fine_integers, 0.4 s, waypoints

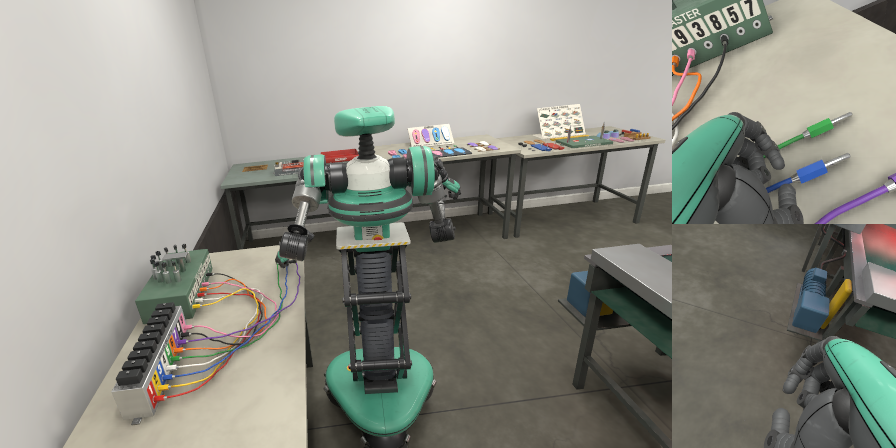R 376 -407 1034, 32 9 -94, -6 -99 -12, 7, tips 18 31 106, 18 63 108, 6 43 74, -10 40 66, -22 39 60. L 169 399 840, 33 4 -94, 11 -99 0, 7, tips 18 -32 107, 18 -64 108, 6 -44 74, -10 -40 66, -21 -39 60. Base. Camera -1492 62 1766, 91 5 -40, 1 -100 -9
37580,-40710,103380,-29912,1257,-4860,720,1771,3093,10586,1795,6315,10805,629,4312,7374,-971,4018,6615,-2155,3882,5972,16872,39914,84010,-30743,-1711,-5268,693,1762,-3162,10660,1761,-6359,10802,585,-4352,7370,-1004,-4015,6635,-2111,-3916,5957,0,0,0

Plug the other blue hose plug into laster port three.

37595,-40660,103383,-29914,1256,-4859,747,1773,3071,10669,1795,6292,10803,627,4314,7385,-975,4034,6549,-2133,3884,5981,17338,40628,81232,-30767,-1602,-5262,701,1739,-3079,10659,1734,-6312,10754,578,-4368,7397,-1017,-3981,6590,-2160,-3925,5916,-1,19,1
